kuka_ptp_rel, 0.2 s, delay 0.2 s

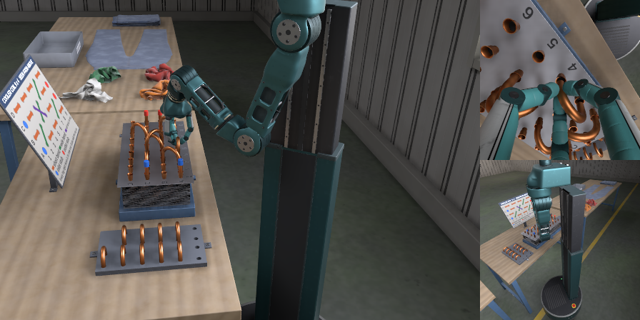R joints 92 12 117 -23 -93 -155, 18 -389 179, -3 -1 -100, 60 80 -2, 7, tips 0 -10 151, 11 7 153, -10 6 152. Torso joints 821. Base. Camera 1291 360 869, -82 -34 -46, -40 92 3

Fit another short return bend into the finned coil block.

PTP_REL {A1 -0.08, A2 -0.53, A3 -1.37, A4 -0.03, A5 1.67, A6 0.77}
GRIP(0.0)
SET_middle({middle_x -1.0, middle_y 0.0, middle_z 0.9})
